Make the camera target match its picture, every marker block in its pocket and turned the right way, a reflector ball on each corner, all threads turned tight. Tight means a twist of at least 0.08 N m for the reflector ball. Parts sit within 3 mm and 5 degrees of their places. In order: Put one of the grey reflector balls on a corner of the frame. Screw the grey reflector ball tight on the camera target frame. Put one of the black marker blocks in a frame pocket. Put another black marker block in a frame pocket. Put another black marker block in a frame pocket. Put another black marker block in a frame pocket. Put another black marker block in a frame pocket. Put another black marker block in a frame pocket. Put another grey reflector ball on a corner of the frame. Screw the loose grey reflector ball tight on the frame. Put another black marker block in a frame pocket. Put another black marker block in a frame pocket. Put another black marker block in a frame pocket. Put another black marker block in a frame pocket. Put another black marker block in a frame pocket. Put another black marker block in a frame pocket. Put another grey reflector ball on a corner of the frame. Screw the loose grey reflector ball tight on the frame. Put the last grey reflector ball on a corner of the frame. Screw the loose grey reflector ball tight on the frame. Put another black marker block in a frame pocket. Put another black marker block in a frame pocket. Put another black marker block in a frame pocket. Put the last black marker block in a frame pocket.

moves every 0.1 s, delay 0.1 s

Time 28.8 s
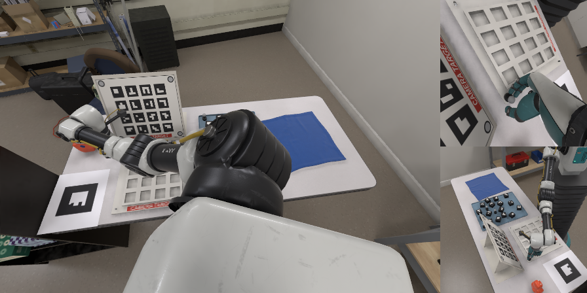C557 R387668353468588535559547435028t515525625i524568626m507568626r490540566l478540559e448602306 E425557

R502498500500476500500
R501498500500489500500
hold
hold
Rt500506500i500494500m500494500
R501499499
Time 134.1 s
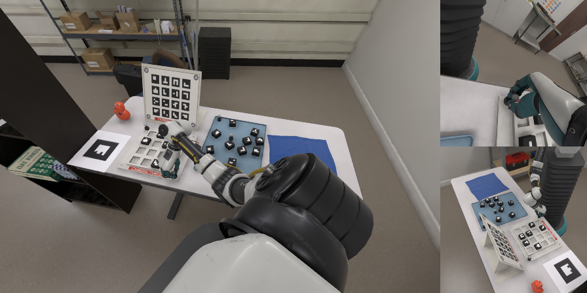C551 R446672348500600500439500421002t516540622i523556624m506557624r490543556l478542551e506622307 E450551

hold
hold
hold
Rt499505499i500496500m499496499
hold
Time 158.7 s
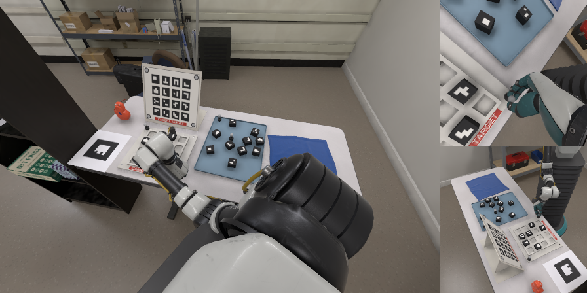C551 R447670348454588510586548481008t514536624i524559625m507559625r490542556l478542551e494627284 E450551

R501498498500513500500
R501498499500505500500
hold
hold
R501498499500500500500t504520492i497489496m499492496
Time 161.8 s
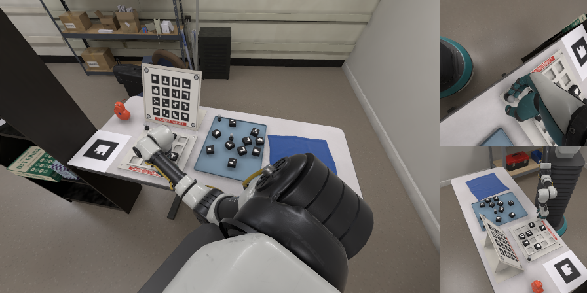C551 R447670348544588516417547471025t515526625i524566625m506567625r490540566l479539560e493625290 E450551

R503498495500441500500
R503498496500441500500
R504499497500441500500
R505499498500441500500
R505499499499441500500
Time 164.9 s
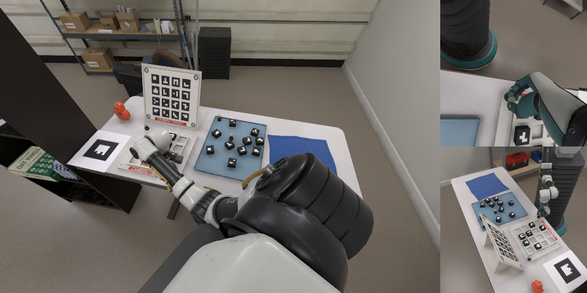C551 R447670348537588530432547444008t514536624i524559625m506559624r490540558l479540553e493625290 E450551

R498498503500559500500
R499498503501559500500t505525490r499501499l500501499
R500498504501559500500
R500498504501559500500
R501498503501559500500r500501499l500501499
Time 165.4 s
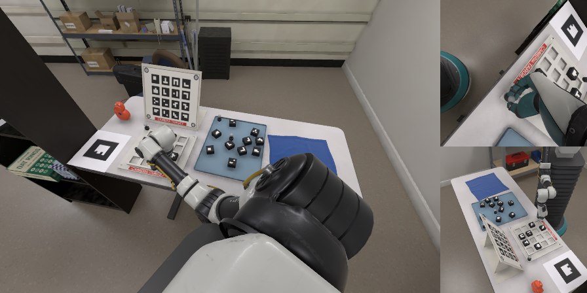C551 R447670348544588484417547528009t515536624i524559625m506559624r490541557l478541552e496626291 E450551

R502498503501559500500
R503498502500559500500
R503498502500559499500
R504498501500559499500
R504498500501559499500
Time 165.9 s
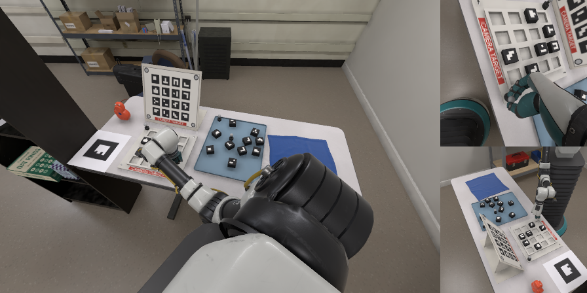C551 R447670348510588454481547586009t515535624i524559625m506559624r490542556l478542551e498627288 E450551

R504498499500559499500
R504498498500559499500
R504498498500559499500
R504498497500559499500
R503498496500559500500
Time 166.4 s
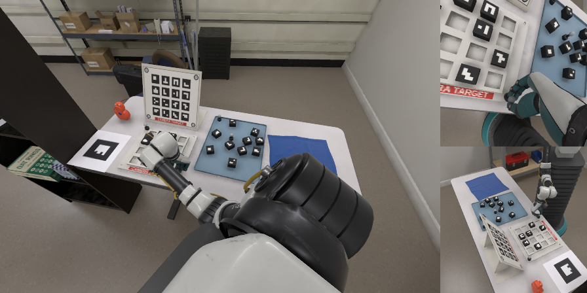C551 R447670348469588464557547568009t514535624i524559625m506559624r490542556l478542551e498628285 E450551

R502498495500559500500
R501498495499558500500
R501498495499557499500
R500498495499553499500
R500498496499540500500
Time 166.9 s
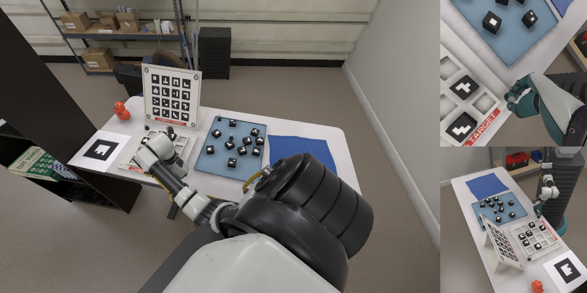C551 R447670348454588510586547481009t514536624i524559625m506559624r490542556l478542551e494627284 E450551

R500498497499527500500
R500497498500513500500
R500498498500505500500
hold
hold
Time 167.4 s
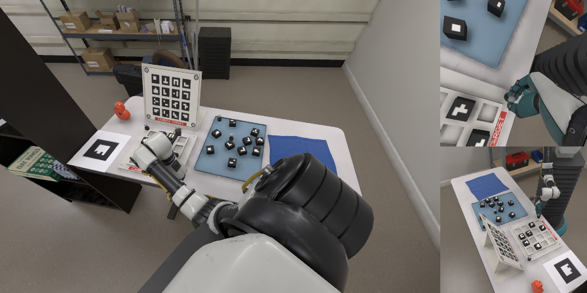C551 R447670347458588521579547460008t514536624i524559625m506559625r490542556l478542551e494627284 E450551

R501498499500500500500t504519493i498490497m499492497r500501500
R500498499500501500500t501507498i499497499m500497499
Rt500499500i500501500m500501500r500499500
R500498499500500500500t500497500i500503500m501503500r500499500
R501497499500493500500t500495500i500505500m500505500
R501497500500483500500t501492500i500508500m500508500r500499504l501498502
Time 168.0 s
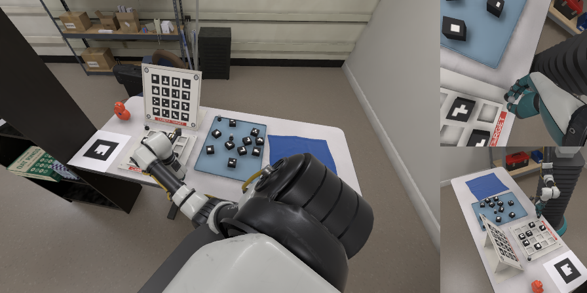C551 R447670348458588521579547460014t514533624i524562626m506561625r490542556l478542551e493627284 E450551

R501498501500468500500t501494500i500506500m500508500l500499503
R500498502500455500500i500502500m500502500r500499508l501498506
R500498503500447500500l500499505
R499498503500444500500l500499502
R499499502500443500500r500500502l500500502
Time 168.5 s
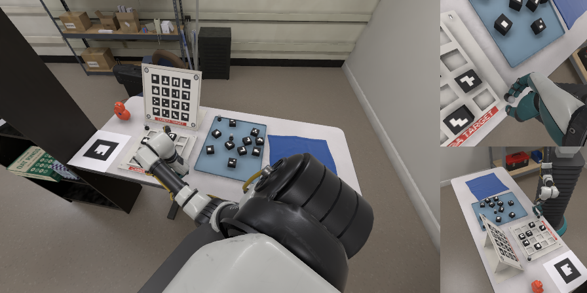C551 R447670348455588486584547526026t515527624i524567625m506567625r490540564l478539557e496627285 E450551

R498499502500442500500
R497498502501441500500r500500501
R496498502501441500500l500500501
R496498500500442501500
R496499500500443500500l500500501
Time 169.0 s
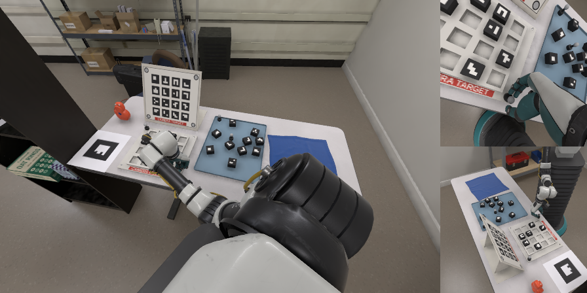C551 R447670348488588454523547585025t515526624i524567625m506567625r490540566l478539559e498628287 E450551

R496498499500444500500
R496498499500448500500
R497498498500460501500
R498499498501474501500
R500499498501487500500
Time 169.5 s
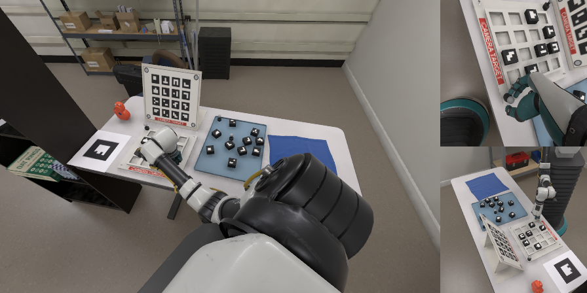C551 R447670348522588458460547578025t515526624i524567625m506567625r490540566l478539559e497627289 E450551

R500498498
hold
hold
hold
R500501499t500505500i500495500m500496500
R500502498
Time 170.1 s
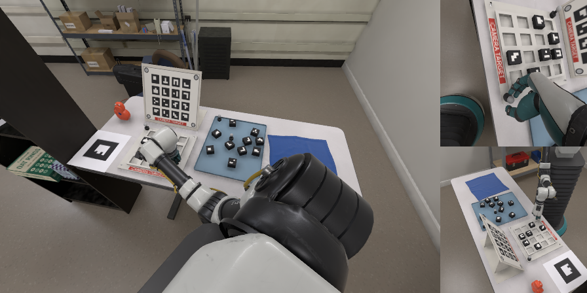C551 R447670348525588460454547576025t515527624i524567625m506567625r490540566l478539559e497627289 E450551

Rt500505500i500494500m500496500
Rt500504500i500494500m500496500
R500499499t500504500i500494500m500496500
R501499499500501500500t500504500i500494500m500496500
R501499499500507500500t500499500i499499499m500495500
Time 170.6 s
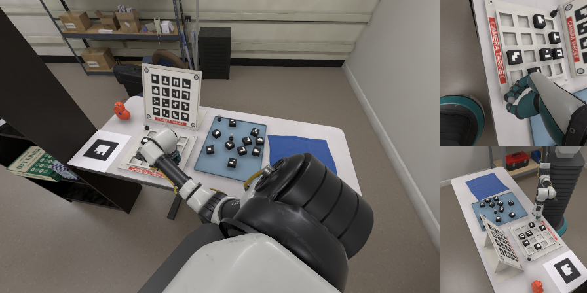C551 R447671348524588460455547576012t515532625i524559626m506560625r490540566l478539559e497627289 E450551

R502499499500516500500i499500499m500498500
R503499499500531500500t501511496i498493497m500497498r500500499l501500499
R504498499500545500500t502521493i498488496m499494496r500500497l501500497
R504498499500554500500m499492496
R505498498500558500500t503518494i498488496r500500497
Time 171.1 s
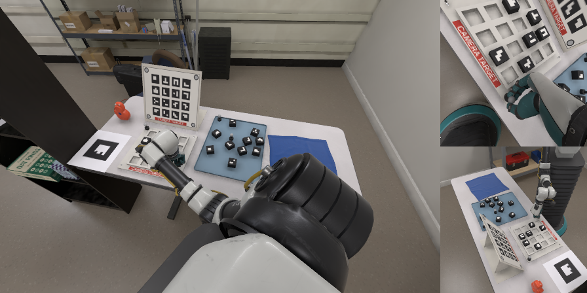C551 R447671348498588453504547588009t513535624i524558626m506558624r490540563l479540557e498628287 E450551

R505498498500559500500r500500497l500500498
R504498497500558500500l500500498
R503498497500555499500r500500497l501501498
R502498496500549499500r500500497l501501498
R502498496500542499500
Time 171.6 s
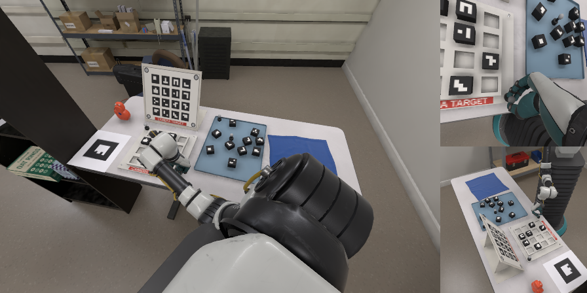C551 R447671348462588471570547553008t513534624i525557626m506558624r490540560l479540554e498628285 E450551

R501498497500536500500t504517494r500501498l500500498
R501498497500533500500
R501498497500532500500
R500498496500532500500t507517494i497489496m500494497r499501499l500501499
R500498496500532500500t509520493i496488495m500492496
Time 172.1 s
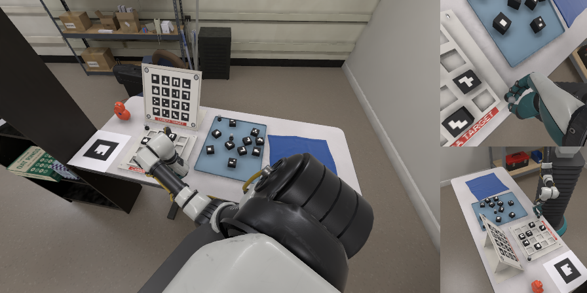C551 R447671348453588498588547503007t511535624i525556625m505558624r491541558l479540552e495627284 E450551

R500498496500530500500t510522492i496486495m500491496r499501499
R500498497500528500500t510524491i496485494m500490496r500501499l500501499
R500498497500522500500t511524491
R500498497500515500500t512524491i496485493m500489495r500501499
R500498498500508500500t513523491
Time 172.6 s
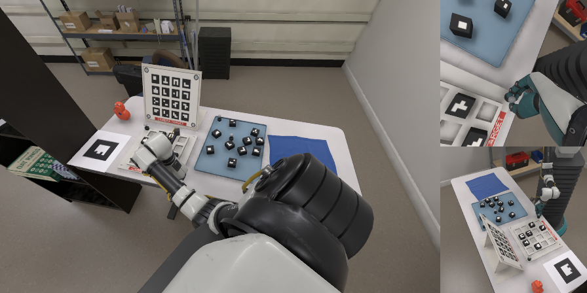C551 R447671347458588520580547463006t510536623i525556626m506558625r490542556l478542551e494627284 E450551

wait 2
Rt511518494i496488495m499492496
Rt504506499i498496499m500497499
Rt500499500i500501500m500501500
Rt500497500i500503500m500503500
Rt501495500i500505500m500505500
R500498499t504491500i501512500m500509500r500500503l501498502
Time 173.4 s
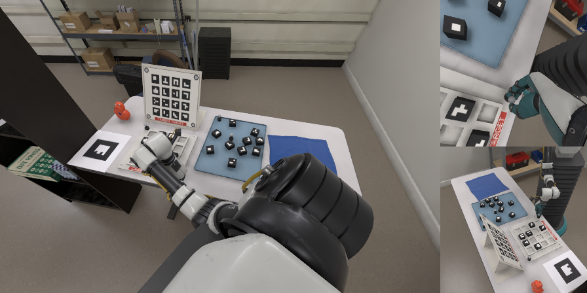C551 R447671347458588521579547461010t509534624i526558626m506560625r490543556l478542551e493627284 E450551

Rt505492501i499512499m500507501r500499504l500499503
Rt504496500i498506499m500503500r500498507l501498506
Rt502500500i498500499r500499504l500499503
Rt501501500m500499500r500500504l501498503
Ri500498500r500500502l500499503
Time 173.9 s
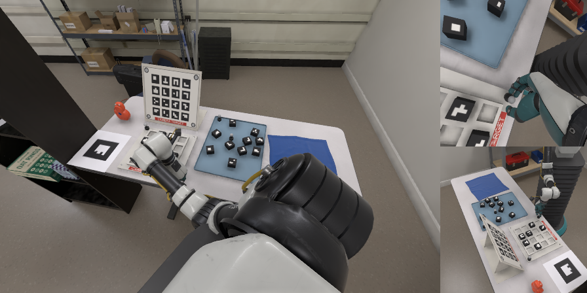C551 R447671347458588521579547461027t514526624i524569625m506568625r490541562l479540556e493627284 E450551

Rr500500502
R500498499r500500502
Rt501500500r500500502l500500501
hold
Rr500499501
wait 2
R500498499500493500500
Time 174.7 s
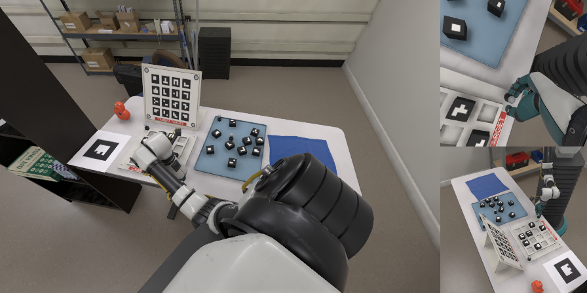C551 R447671347458588521579547461025t515527624i524567625m506567625r490540566l478539559e493627284 E450551

R501498500500484500500
R501498501500469500500
R501499502500457498500
R499498502500452492500
R497498501502454487500
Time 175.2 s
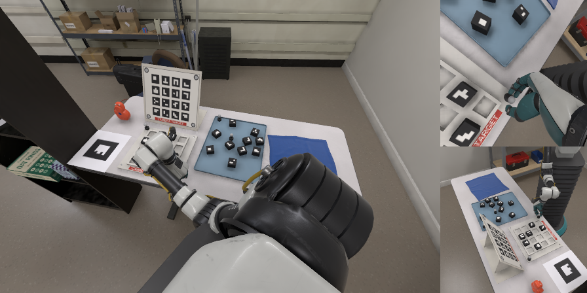C551 R447670348454589504588546493025t515527624i524567625m506567625r490540566l478539559e494627284 E450551

R496497500503464486500
R497498499504477488500
R499498499503489493500
hold
R500498499
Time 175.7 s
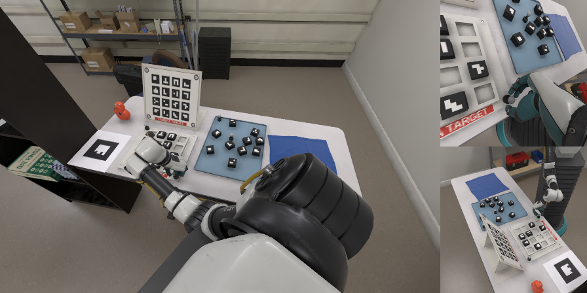C551 R447670348475596487586528542025t515527624i524567625m506567625r490540566l478539559e489625282 E450551

hold
hold
R500493498t500496500i500504500m500503500
R501487499
R506480501501500500500m500503500
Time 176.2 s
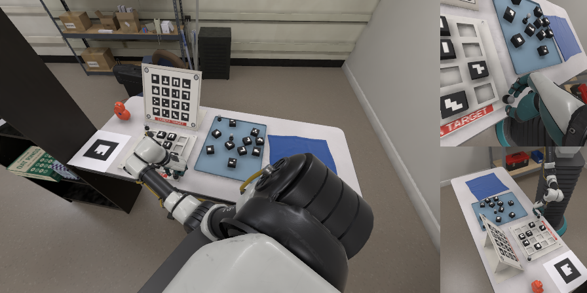C551 R447669347475596487586528542028t515525624i524568625m506568625r490540566l478539559e489625281 E450551

R511478504502501499500
R516481506
R517487507502501499500
R512493504
hold
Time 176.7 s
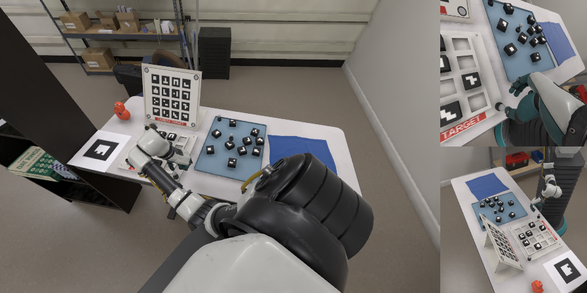C551 R453661350476597490587526542032t515523624i524571625m506570625r490540566l478539559e491626283 E450551

hold
hold
hold
hold
Rt500496501i499505502m500496498
Rt500486502i497517502m499483487
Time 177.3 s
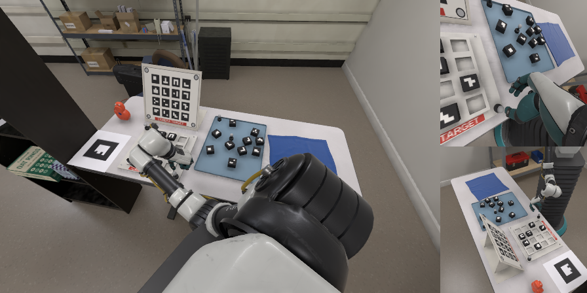C551 R454661351476597491587526542032t515523624i524571625m506570625r490540566l478539559e492626283 E450551

Rt500475501i494526501m499474468
Rt500471499i495528498m500480461
Rt500477497i494519496m501491468
Rm501498480
hold
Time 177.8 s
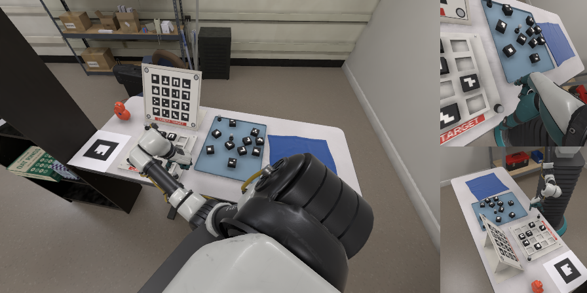C551 R454661351476597491587526542069t515489624i516603625m506544580r490540566l478539559e492626283 E450551

Rm500499495
Rm500500498
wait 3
R507499503501501499500t500515502i499489501
R516499507502502499500t500516502i499488501
R533499514504502498500i500488500
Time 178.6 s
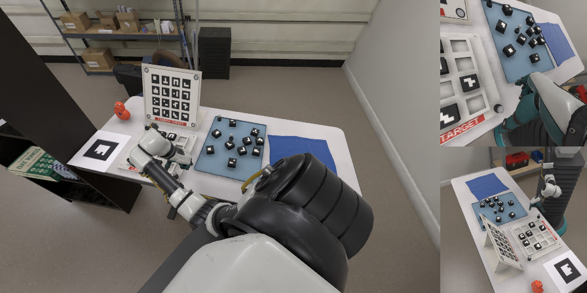C551 R455661351476597491587525541067t515490624i515602625m506544575r490540566l478539559e492626283 E450551

R548500520505503497500t500509499i500491499
R561500527507504496500t500508499i500491499
R569500531508505496500t500503499i500495500
R572500532508505495500t500504500i500496500
R572500531507506495500t500507500i500492500m500500499r500500499
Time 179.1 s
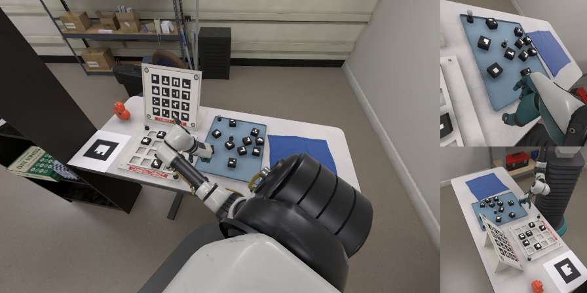C551 R479662363481598502591517538040t515509624i515583625m506544575r490540566l478539559e513630291 E450551

R571500531507506495500t500503500i500499500r499500500
R569500531508506495500t501506500i501493500r500500499
R564500529507505495500t500498500i500503500r500500501
R556501525506505495500m500500501
R541507518504504496500
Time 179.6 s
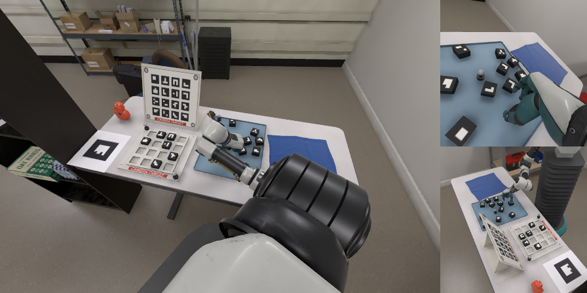C551 R514663379490598515595505530031t515515624i515577625m506544574r490540566l478539559e546622302 E450551

R525514511503503497500t500499500
R511516504
R503514501
R499508499
hold
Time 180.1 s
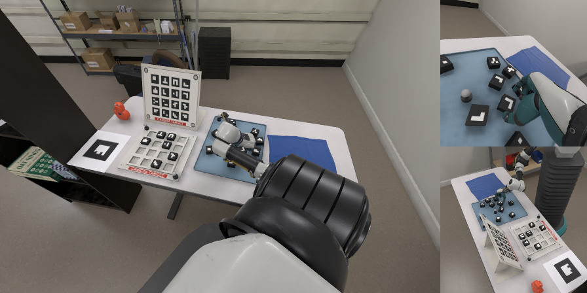C551 R527669385495598520596500526036t515512624i515581625m506544575r490540567l478539559e554619304 E450551

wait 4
R499498500
hold
hold
R499499500
hold
hold
R499507499t500506500i500495500
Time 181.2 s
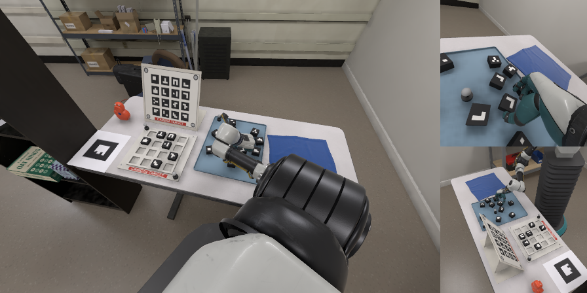C551 R527670385495598520596500526036t515512624i515581625m506544575r490540567l478539559e553619304 E450551

R499514499
R499514499i500495500
R499507500t500504500i500495500
Rt500503500
Rt500503500i500496500
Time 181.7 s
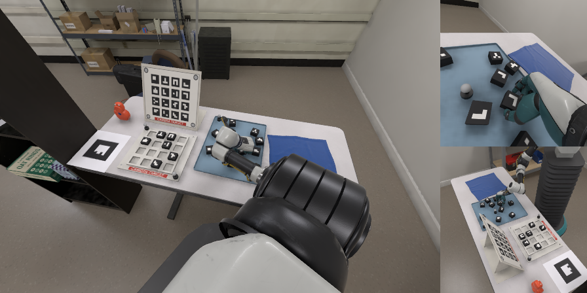C551 R526675385495598520596500526027t515518624i515576625m506544575r490540567l478539559e550621302 E450551

Rt500504500i500496500
Rt500504500i500496500
Rt500502500i500498500r500500499
R500497499t500509498i501491498m500500498r500500498l501501499
R500490499t501516496i502484496m500500497r500500497l501500497
R500481499t501518496i502482496m500500497r500500497l501501497
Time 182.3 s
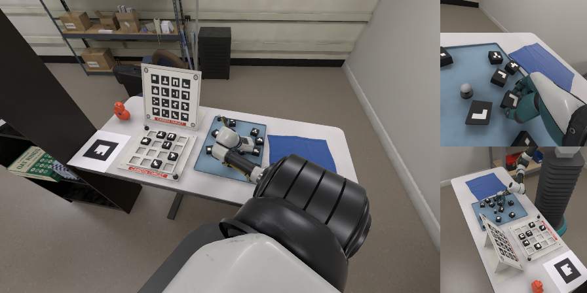C551 R527675385495598520596500526022t515521624i515572625m506544574r490540565l479539559e550621302 E450551

R499470500t501519496i502482496m500500497r500500497
R497465500500499500500m500500497r500500497l501500498
R490468500500496500500m500500497r500500497l500500498
R480477500500493500500m500500497r500500497l500500498
R464487501500487500500
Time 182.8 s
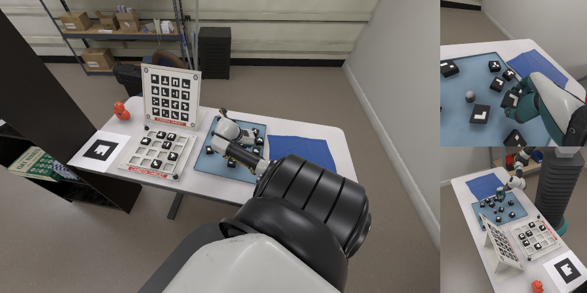C551 R524662385494598520595500530021t515522624i515572625m506544569r490540561l479540555e555617306 E450551

R449495502500482500500m500500497r500501497l500501498
R437499503500478500500
R432499503500475500500m500500497l500501498
R429498503500474500500m500500497r500501498
R428498503501473500500
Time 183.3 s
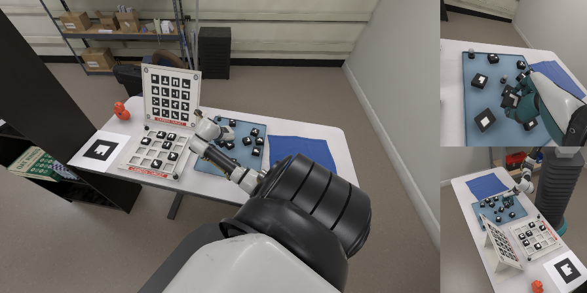C551 R493660387487598515577500564021t515522624i515572625m506544564r490541557l478541552e530627301 E450551

R428499503501474500500
R428499503500473501500m500501499r499501499l500501499
R429499503500474501500
R433499503501475501500
R443503502501479501500
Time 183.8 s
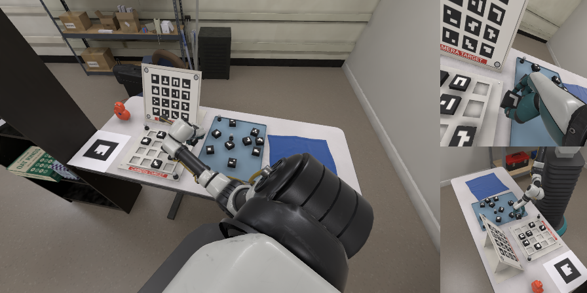C551 R461660388482598509545500589021t515522624i515572625m506545562r490542556l478542551e510627299 E450551

R455508502500483501500
R472515501500489501500
R486520500500494501500
R496521499
R499516499
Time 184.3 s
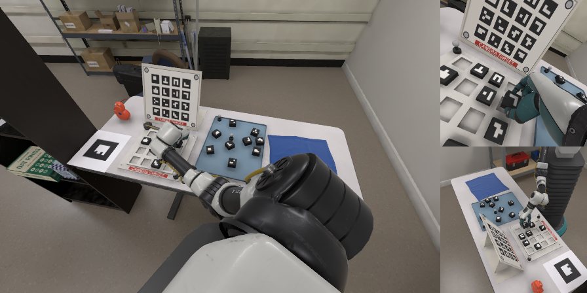C551 R444667389480598504524501597021t515522624i515572625m506545562r490542556l478542551e498623299 E450551

R501508498
R501502498
R500499499501500500500
R500498499
hold
